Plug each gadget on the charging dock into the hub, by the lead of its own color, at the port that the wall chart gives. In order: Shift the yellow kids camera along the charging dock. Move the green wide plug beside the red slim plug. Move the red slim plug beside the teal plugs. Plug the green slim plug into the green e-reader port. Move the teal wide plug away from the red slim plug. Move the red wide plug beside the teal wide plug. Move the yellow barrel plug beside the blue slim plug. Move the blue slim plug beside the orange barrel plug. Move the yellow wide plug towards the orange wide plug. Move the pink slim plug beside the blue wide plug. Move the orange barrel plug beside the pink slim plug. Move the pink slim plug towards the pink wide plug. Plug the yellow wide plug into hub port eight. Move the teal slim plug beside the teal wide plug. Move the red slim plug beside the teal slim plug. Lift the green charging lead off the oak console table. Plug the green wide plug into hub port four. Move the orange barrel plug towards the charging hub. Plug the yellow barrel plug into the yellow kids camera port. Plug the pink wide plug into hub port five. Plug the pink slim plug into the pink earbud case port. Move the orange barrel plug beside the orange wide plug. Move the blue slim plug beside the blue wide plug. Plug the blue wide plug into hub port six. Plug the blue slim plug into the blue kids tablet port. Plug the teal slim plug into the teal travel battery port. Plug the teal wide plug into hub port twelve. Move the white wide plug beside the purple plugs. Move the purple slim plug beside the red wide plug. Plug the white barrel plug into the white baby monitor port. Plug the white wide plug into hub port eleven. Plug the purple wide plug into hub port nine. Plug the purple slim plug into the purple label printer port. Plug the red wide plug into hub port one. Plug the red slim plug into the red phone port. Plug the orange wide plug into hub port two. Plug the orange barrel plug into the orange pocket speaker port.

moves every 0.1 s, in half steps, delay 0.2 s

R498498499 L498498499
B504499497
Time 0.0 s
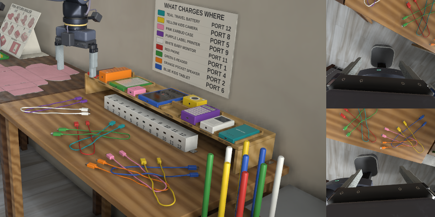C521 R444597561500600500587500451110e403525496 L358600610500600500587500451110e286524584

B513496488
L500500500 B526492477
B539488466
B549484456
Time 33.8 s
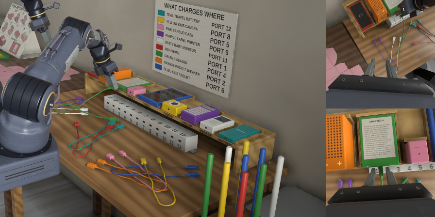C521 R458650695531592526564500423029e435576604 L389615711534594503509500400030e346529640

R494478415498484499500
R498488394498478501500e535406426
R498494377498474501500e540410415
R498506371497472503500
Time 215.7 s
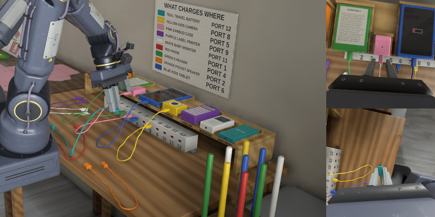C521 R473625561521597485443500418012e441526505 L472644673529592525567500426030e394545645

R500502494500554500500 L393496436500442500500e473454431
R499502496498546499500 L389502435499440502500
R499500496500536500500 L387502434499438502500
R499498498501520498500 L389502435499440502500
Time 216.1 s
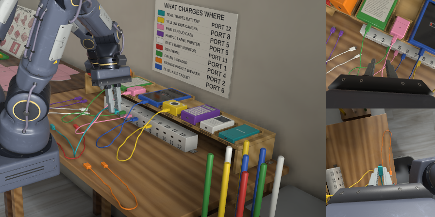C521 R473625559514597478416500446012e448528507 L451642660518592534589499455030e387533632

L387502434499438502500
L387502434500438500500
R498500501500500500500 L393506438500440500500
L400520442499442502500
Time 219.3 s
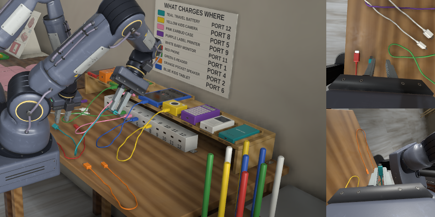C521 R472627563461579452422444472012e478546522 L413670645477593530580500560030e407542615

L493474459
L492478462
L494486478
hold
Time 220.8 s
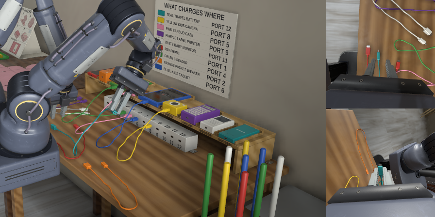C521 R471627563461579452422444472012e478546522 L411663636477593530580500560030e399535609

R532556467521478470500
R540570461525472461500
R546578459528468460500
R543576462526468466500
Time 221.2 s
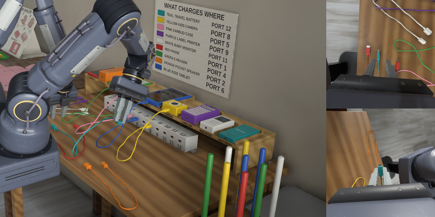C521 R477636558480588458419461457012e476544518 L411663636477593530580500560030e399535610

R538576467521472475500
R533574472517476482500e514516479
R530574475514478487500e527528485
R527572476511480489500e532532488
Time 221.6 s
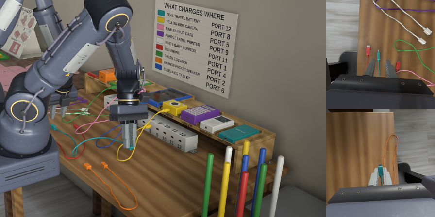C521 R486652550508596472425488435012e472541511 L411663635477593530580500560030e399535610

R522564479509482490500
R517550482506486493500
R509526490503492497500
hold
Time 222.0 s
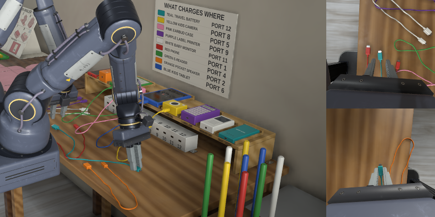C521 R491667545519597482434498425012e478548509 L411663635477593530580500560030e399535610

hold
hold
L495520505500490500500
L491540510500478500500
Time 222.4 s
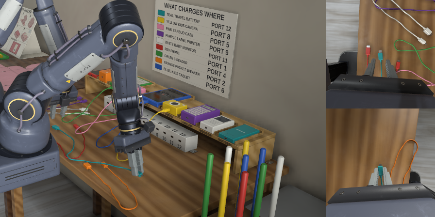C521 R492669545520597483436500423012e480550508 L411663636477593530580500560030e399535610

L488548513500478500500
L490542514501482498500
L489536511
L490530508
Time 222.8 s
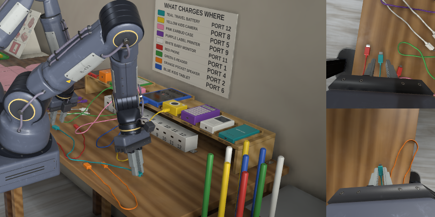C521 R492669545520597483436499423012e480550508 L409671638473592527572500570030e406540611

L493518504
hold
hold
L496500499500500500470
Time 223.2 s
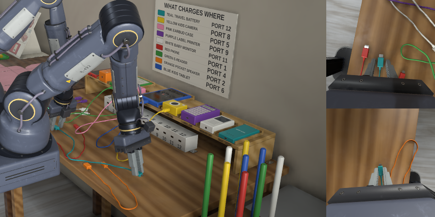C521 R492669545520597483436499423012e480550508 L408676639473593527570500572030e412545612

hold
hold
hold
L498498501
hold
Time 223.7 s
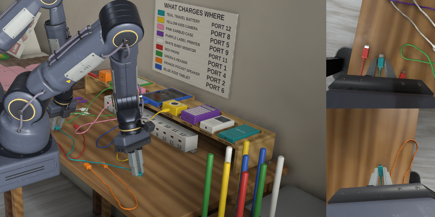C521 R492669545520597483436499423012e480550508 L408676639473593527570500572017e412545612

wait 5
L498500501
hold
hold
hold
R504476495500498500500 L505478491500506500500
R509452488500494500500 L513452483500512500500
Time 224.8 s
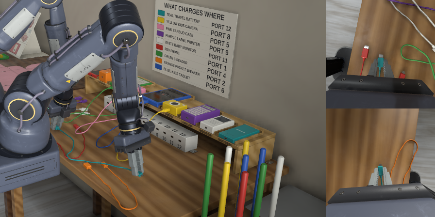C521 R492669545520597483436499423012e480550508 L408676639473593527570500572016e412545612

R513428483501492498500 L519430474500516500500
R516418479500492500500 L524420471500520500500e426444497
R524414480500490500500 L527416470500522500500
R532418480500486500500 L527416470500522500500
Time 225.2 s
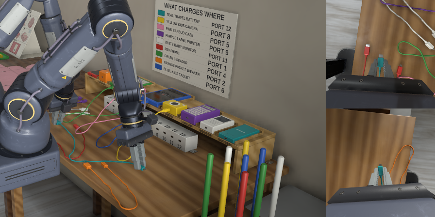C521 R494661543521596484438500421012e471542505 L411668636475593529575500566016e405538610

R553420481500476500500 L532418465500524500500
R571426484500468500500 L540422459500526500500
R582434487500462500500 L557434449499530502500
R591438487500458500500 L573440437499534502500
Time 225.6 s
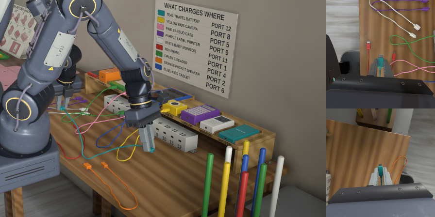C521 R502643538522597486448500415012e454532502 L417650629481593532585499553016e388528609

R591442487500456500500e511510482 L579448430500536500500
R590442489499456498500e520516481 L582452427500536500500
R588442489499458498500 L584452428500536500500
R586442490501458498500 L586452426500536500500
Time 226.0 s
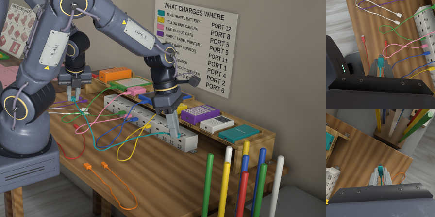C521 R521630536524597494474500403012e453532499 L431637617488593536595500532016e384526605

R569452490500466500500 L583454429501536498500
R552462491498474499500 L585458430501538498500
R528480497499486498500 L593476438498538499500
R508490500501494498500 L604498445498538499500
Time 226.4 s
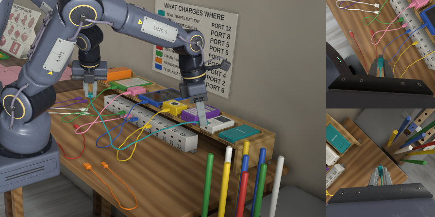C521 R539619533526597501502500400012e459537496 L450627601497592538600500506016e389529599

L609518457501538498500
L611530464501538498500
L613536466501538498500
L609538472499536498500
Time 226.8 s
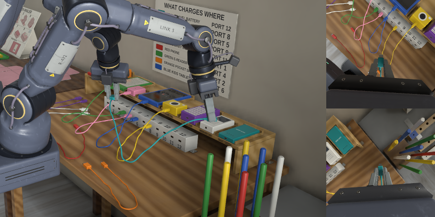C521 R542617533526597503509500400012e461538495 L471626589507593537598501479016e401536594

L602552482499538498500
L591570500499540498500
L571588521501538498500e554568523
L552598539501534498500
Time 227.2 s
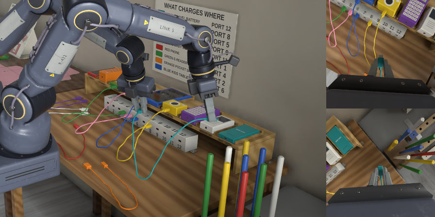C521 R542617533526597502509500400012e460538495 L494634583517593533588501453016e416550590

L543602547499532498500
L541600548499530498500
L541580546499522498500
L542560545501516498500
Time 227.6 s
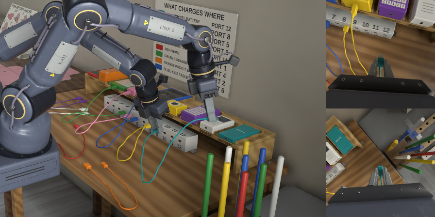C521 R542617533526597503509500400012e460538495 L507654589525593528573501432016e426564596

L540536542
L536520537
L522508525
hold
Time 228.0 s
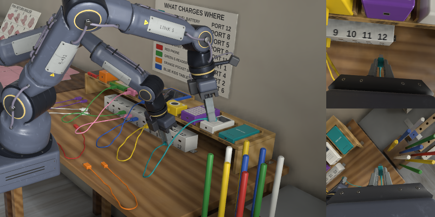C521 R542617533526597502509500400012e460538495 L516668598529593525565500424016e432576601

hold
L498498499
R498498501
hold
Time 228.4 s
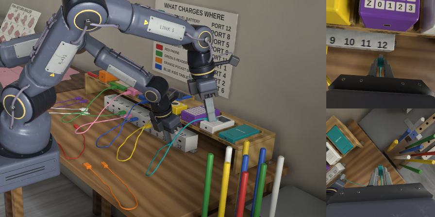C521 R542617533526597503509500400012e460538495 L520669601529593525565500424016e433580603

hold
L496498501500502500500
hold
R498496501
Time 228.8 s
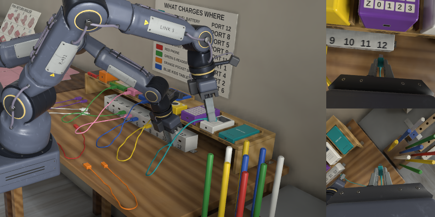C521 R542617533526597502509500400012e460538495 L520669601529593525565500424016e433581603

L498496499
hold
hold
hold
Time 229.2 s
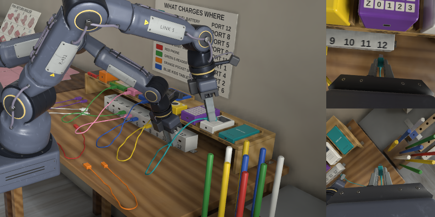C521 R543617533526597502509500400012e461538495 L520669601529593524564500423016e433580603

L504500507
L511500513
L512500516
L511498513
L511496511
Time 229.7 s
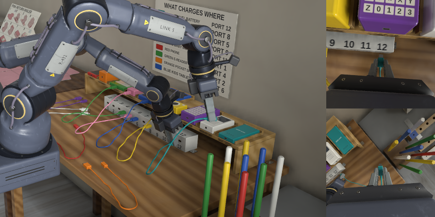C521 R542617533526597503509500400012e461538495 L521669603529593524564500423016e434582603

L515498514
L518498519
L519500522
L516500517
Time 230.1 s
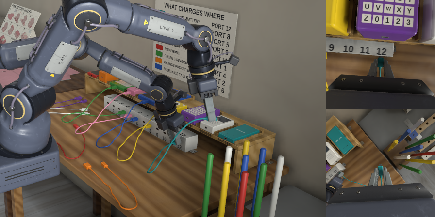C521 R542616533526597503509500400012e461538495 L523669604528593524564501423016e435586604

L512500516
L504500507
L496500501
L494498498
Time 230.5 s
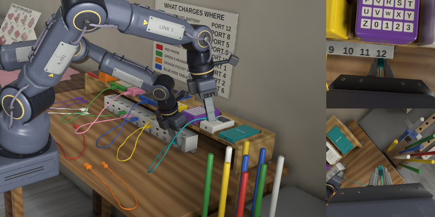C521 R542616533526596503509500400012e461538495 L524669605527593523564501423016e435588604

L494498498
hold
hold
R496510522500492500500
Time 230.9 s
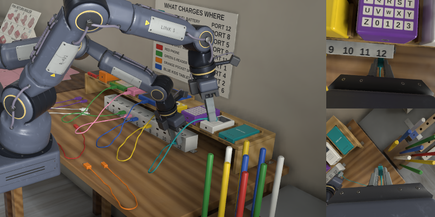C521 R543617533526597502509500400012e461538496 L524669605529593524564500423016e435585604

R496522546500482500500 L494498498500498500512
R496534569500474500500
R497542580500468500500 L494494498500500500513
R499554579500464500500e560546508 L489476495
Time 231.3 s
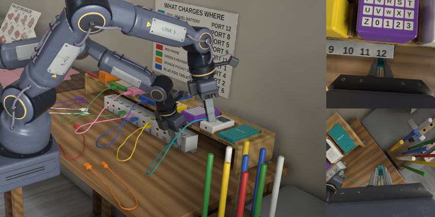C521 R543619537526597504515500401012e463540496 L524669605529592524564500423016e435585604

R506568578500460500500e566558510 L488452491
R514582570501456498500e569568513 L481428487
R520592563501454498500e571576515 L475414485
R525580554501462498500 L465408492500502500500
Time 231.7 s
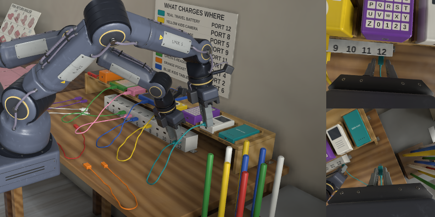C521 R543631554523597510539500408012e474548498 L522665604529592525564500423029e433581604

R530562550500474500500 L452416510499504502500
R537536545500486500500 L431440541499508502500e448414552
R538518537 L414472566500514500500
R523506523 L405490584500516500500
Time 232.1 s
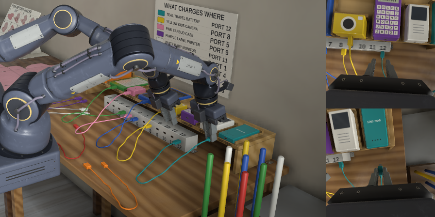C521 R549648566520597516563500422012e488563503 L516647603530592524563500422029e427564606

L402496587499516502500
L404498586499516502500
L404498586500516500500
R498498499 L404500588500516500500
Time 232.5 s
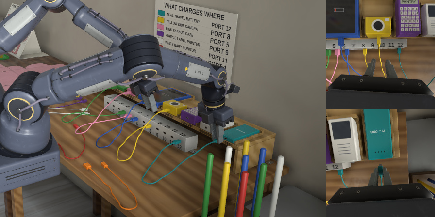C521 R555650571519597516564500423012e492568507 L498643618532592520554500416029e413548620

L406500586499516502500
L404500588499516502500
L407498584500516500500
L404498588500516500500e410492565
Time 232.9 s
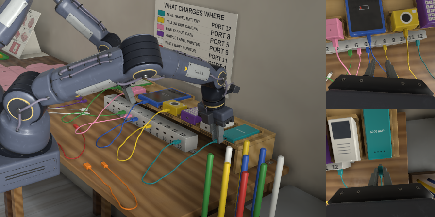C521 R555650571520597516564500423012e492568507 L478643637534593516544500410029e397540634

L404498588500516500500
L406500586499516502500
L407500584499516502500
L407500584500516500500
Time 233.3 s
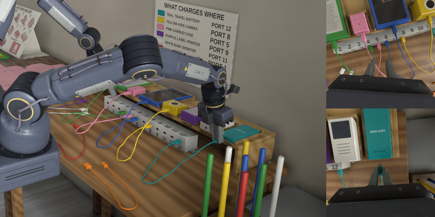C521 R555650571519597516564500423012e492568507 L459643655536592512533500405029e378537646

L404498586500516500500
L404498586500516500500
L406502586502518501500
L415518576502518501500
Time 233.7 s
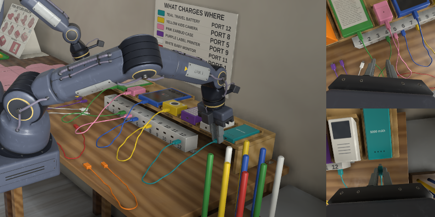C521 R554650571520597516564500423012e492568507 L440643672537593508522499402029e359538654

L431538564500518500500
L457562538500518500500
L479576517500516500500
L493572504500512500500
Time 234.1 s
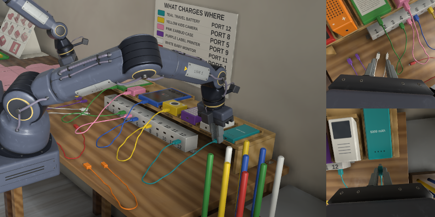C521 R554650571520597516564500423012e492568507 L422647689538593503509500400029e345543660

L496560501502508501500
L499534498502506501500
hold
L498498499500500500500
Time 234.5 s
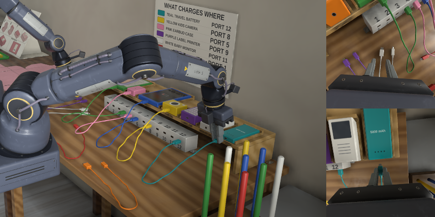C521 R554650571520597516564500423012e492568507 L420661691538593500500500400029e345553669

hold
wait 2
R499500498 L501498498
hold
hold
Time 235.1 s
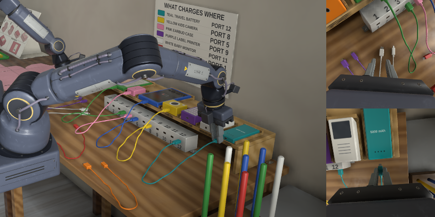C521 R554650571520597516564500423012e492568507 L420663691538593499498500400029e346554670

L498498499
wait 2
R507498504
R516496509
R518498511
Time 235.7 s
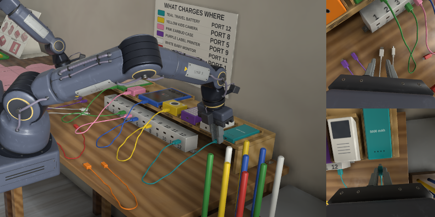C521 R555650571520597516564500423012e492568507 L420663691538593499498500400029e346554669

R513498512
R513498512
R515498512
R519498515
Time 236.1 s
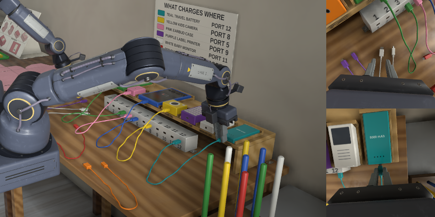C521 R558650573519597516564500423012e494570510 L420663691538593499498500400029e346554669

R522498518
R517498513
hold
R509498505
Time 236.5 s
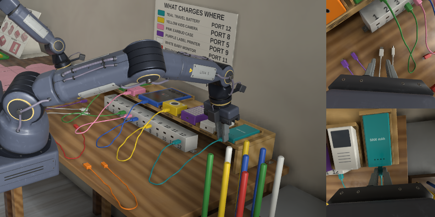C521 R559650574517597514564500423013e495572513 L420663691538593499498500400029e346554670

R501498498
R499498498
hold
hold
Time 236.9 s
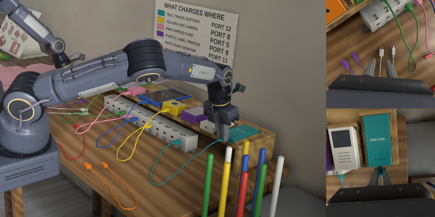C521 R559650574519597516564500423012e495572512 L420663691538593499498500400029e346554670

L511518497
L524538494e527530524
L528546495500502500500e534538528
R500498500501500498500 L524542496
